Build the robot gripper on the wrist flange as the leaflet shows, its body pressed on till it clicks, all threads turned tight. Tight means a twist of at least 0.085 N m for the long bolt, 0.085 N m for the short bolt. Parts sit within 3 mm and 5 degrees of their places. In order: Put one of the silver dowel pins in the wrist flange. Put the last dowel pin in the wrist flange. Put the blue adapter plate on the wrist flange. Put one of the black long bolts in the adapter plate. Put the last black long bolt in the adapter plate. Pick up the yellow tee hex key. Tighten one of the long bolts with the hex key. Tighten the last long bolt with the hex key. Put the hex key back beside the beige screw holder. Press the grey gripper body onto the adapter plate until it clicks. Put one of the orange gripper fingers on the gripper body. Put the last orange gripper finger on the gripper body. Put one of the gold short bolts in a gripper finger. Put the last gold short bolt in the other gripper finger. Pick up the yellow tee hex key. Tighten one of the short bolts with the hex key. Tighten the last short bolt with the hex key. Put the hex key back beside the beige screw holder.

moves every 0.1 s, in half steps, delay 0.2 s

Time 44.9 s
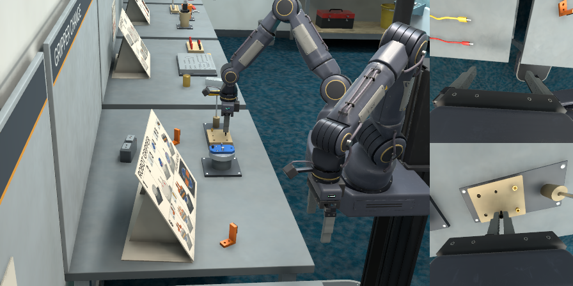C525 R526718736499600500503500600008e575597739 L575680520500600500489500599110e622581569

R507468409498494499500
R506474403498494499500
R506472400500494500500
R506474403500494500500
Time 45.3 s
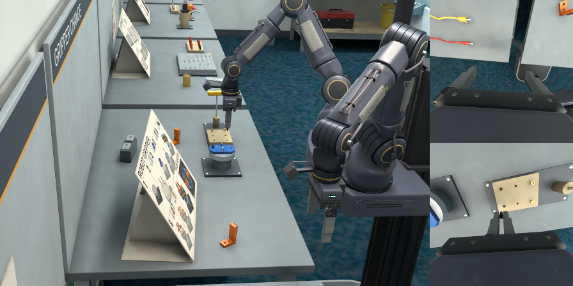C525 R527708721500600500499500600008e579592734 L575680520500600500489500599110e622582569

R509474400500492500500
R508474404498492499500
R507476406498494499500
R505488410500494500500
